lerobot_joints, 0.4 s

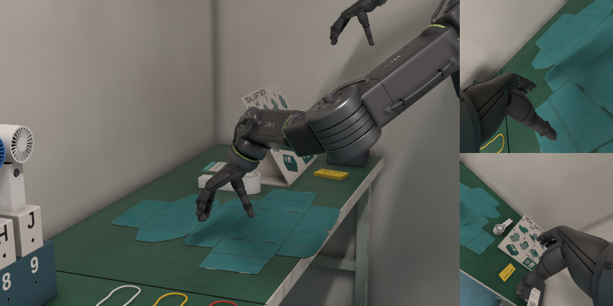R joints 16 126 -23 126 98 -33 30, 417 -391 1188, 0 0 -100, 100 1 0, 81, tips 13 -10 103, 18 89 104, 3 90 105, -11 90 102, -24 88 86. L joints 47 44 -71 96 33 -64 60, 536 198 888, -12 -1 -99, -99 -5 12, 81, tips 13 10 103, 18 -89 104, 3 -90 105, -11 -90 102, -24 -88 86. Torso joints 831. Base. Camera -2 1522 1369, 36 -90 -24, -93 -37 -1
{"right_j1.pos": 15.7, "right_j2.pos": 126.3, "right_j3.pos": -23.4, "right_j4.pos": 126.0, "right_j5.pos": 98.3, "right_j6.pos": -33.0, "right_j7.pos": 30.4, "right_grip.pos": 100, "right_thumb_x.pos": 12.5, "right_thumb_y.pos": -10.4, "right_thumb_z.pos": 103.3, "right_index_x.pos": 17.7, "right_index_y.pos": 89.0, "right_index_z.pos": 104.3, "right_middle_x.pos": 3.3, "right_middle_y.pos": 89.6, "right_middle_z.pos": 105.3, "right_ring_x.pos": -10.5, "right_ring_y.pos": 89.9, "right_ring_z.pos": 102.2, "right_little_x.pos": -23.7, "right_little_y.pos": 87.8, "right_little_z.pos": 85.8, "left_j1.pos": 47.2, "left_j2.pos": 44.2, "left_j3.pos": -70.5, "left_j4.pos": 95.8, "left_j5.pos": 33.3, "left_j6.pos": -64.0, "left_j7.pos": 59.7, "left_grip.pos": 100, "left_thumb_x.pos": 12.7, "left_thumb_y.pos": 10.4, "left_thumb_z.pos": 103.3, "left_index_x.pos": 17.7, "left_index_y.pos": -89.1, "left_index_z.pos": 104.2, "left_middle_x.pos": 3.4, "left_middle_y.pos": -89.6, "left_middle_z.pos": 105.2, "left_ring_x.pos": -10.5, "left_ring_y.pos": -90.1, "left_ring_z.pos": 102.1, "left_little_x.pos": -23.7, "left_little_y.pos": -87.9, "left_little_z.pos": 85.7, "t1.pos": 830.7, "forward.pos": 0.0, "left.pos": 0.0, "turn_left.pos": 0.0}

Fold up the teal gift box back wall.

{"right_j1.pos": 14.7, "right_j2.pos": 111.0, "right_j3.pos": -23.0, "right_j4.pos": 120.7, "right_j5.pos": 86.2, "right_j6.pos": -37.1, "right_j7.pos": 29.2, "right_grip.pos": 100, "right_thumb_x.pos": 12.5, "right_thumb_y.pos": -10.3, "right_thumb_z.pos": 103.3, "right_index_x.pos": 17.8, "right_index_y.pos": 89.0, "right_index_z.pos": 104.3, "right_middle_x.pos": 3.3, "right_middle_y.pos": 89.6, "right_middle_z.pos": 105.3, "right_ring_x.pos": -10.6, "right_ring_y.pos": 89.9, "right_ring_z.pos": 102.2, "right_little_x.pos": -23.7, "right_little_y.pos": 87.8, "right_little_z.pos": 85.8, "left_j1.pos": 47.2, "left_j2.pos": 44.2, "left_j3.pos": -70.5, "left_j4.pos": 95.8, "left_j5.pos": 33.4, "left_j6.pos": -64.0, "left_j7.pos": 59.6, "left_grip.pos": 100, "left_thumb_x.pos": 12.7, "left_thumb_y.pos": 10.4, "left_thumb_z.pos": 103.3, "left_index_x.pos": 17.7, "left_index_y.pos": -89.1, "left_index_z.pos": 104.2, "left_middle_x.pos": 3.4, "left_middle_y.pos": -89.6, "left_middle_z.pos": 105.2, "left_ring_x.pos": -10.5, "left_ring_y.pos": -90.1, "left_ring_z.pos": 102.1, "left_little_x.pos": -23.7, "left_little_y.pos": -87.9, "left_little_z.pos": 85.7, "t1.pos": 830.5, "forward.pos": 0.0, "left.pos": -0.1, "turn_left.pos": 0.0}
